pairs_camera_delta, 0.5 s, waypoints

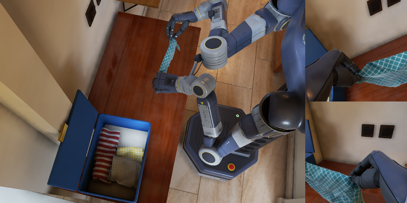R 85 -283 1184, -42 78 46, -91 -38 -19, 0, tips 14 42 125, 21 51 126, 5 53 126, -12 47 122, -27 49 109. L 34 -80 1104, -16 7 98, 96 24 14, 0, tips 13 -41 125, 21 -51 126, 4 -48 126, -12 -47 122, -28 -49 109. Base. Camera 1233, 2 -37 -93

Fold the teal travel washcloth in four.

R: position x=-1 y=+0 z=-1 rotation rx=+0.6 ry=+0.2 rz=+0.0 thumb thumb_x=+5 thumb_y=+32 thumb_z=-17 index index_x=-2 index_y=-19 index_z=-8 middle middle_x=+0 middle_y=-12 middle_z=-6 ring ring_x=+0 ring_y=+0 ring_z=+0 | L: position x=-1 y=+0 z=+0 thumb thumb_x=+6 thumb_y=-34 thumb_z=-17 index index_x=-2 index_y=+19 index_z=-9 middle middle_x=+1 middle_y=+10 middle_z=-5 ring ring_x=+0 ring_y=-1 ring_z=+0 little little_x=+0 little_y=-1 little_z=+0 | base forward=+0 left=+0 turn_left=+0.0
